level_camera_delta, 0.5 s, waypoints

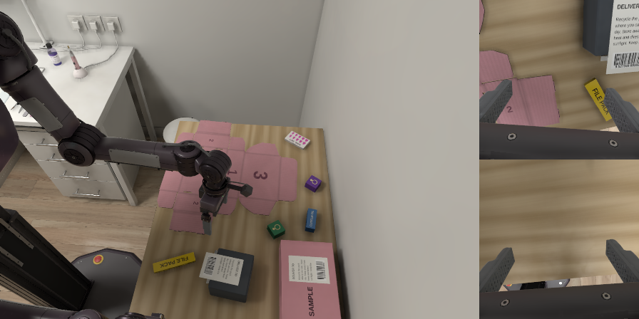R -190 877 122, 5 100 1, -12 2 -99, 110. L -68 865 480, -4 99 -11, -34 -11 -93, 110. Base. Camera 1014, 0 78 62, 100 0 0

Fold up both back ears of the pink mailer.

R496489506511525502500 L500500500
